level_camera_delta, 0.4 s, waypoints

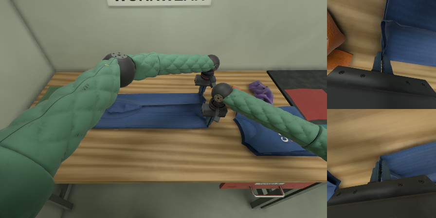R 230 676 501, -8 100 0, -100 -8 -1, 5. L 227 675 726, -8 100 0, -100 -8 0, 4. Base. Head 0 48. Camera 1503, 0 75 66, 100 1 0

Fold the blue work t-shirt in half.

R462428499500500495502 L463427499500499493496 B500500500
